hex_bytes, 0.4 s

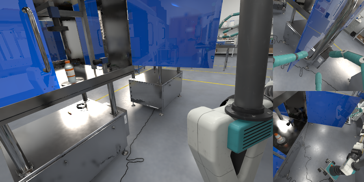R 524 17 880, -85 47 24, 27 0 96, 58, tips 0 -35 200, 30 17 200, -31 18 200. Base. Camera 771, -3 38 92, 100 7 0

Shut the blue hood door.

7FD8068BA800800800ACC8008188007F17F98008157F2800800800800
